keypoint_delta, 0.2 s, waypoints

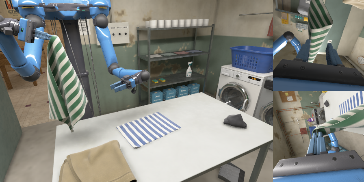R -399 48 775, 92 34 17, -32 94 -14, 2. L -145 355 889, -84 15 -53, 53 0 -85, 45. Base. Camera 1476, -1 39 92, 100 3 0

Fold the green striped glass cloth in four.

R500500500498504500501496501 L500500500 B500500500
